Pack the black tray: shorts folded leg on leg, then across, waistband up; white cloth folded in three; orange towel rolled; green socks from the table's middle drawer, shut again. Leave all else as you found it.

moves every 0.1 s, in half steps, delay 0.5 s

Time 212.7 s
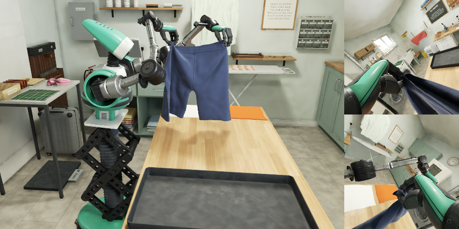C522 R499561659527593526568462563001t516545621i522561625m504560626r488554622l473556609e479580568 L575560653527587458453550573000t517455622i522443627m504447626r487453622l472451609e493586711

hold
hold
hold
hold
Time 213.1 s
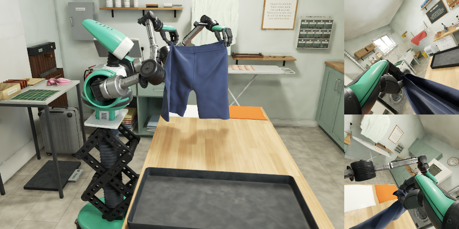C522 R499561659527593526568462563001t516545621i522561625m504560626r488554622l473556609e479580568 L575560653527587458453550573000t517455622i522443627m504447626r487453622l472451609e493586711

hold
hold
hold
hold
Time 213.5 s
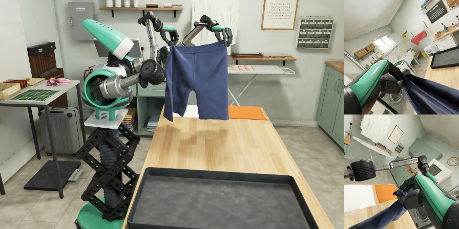C522 R499561659527593526568462563001t516545621i522561625m504560626r488554622l473556609e479580568 L575560653527587458453550573000t517455622i522443627m504447626r487453622l472451609e493586711

hold
hold
hold
hold
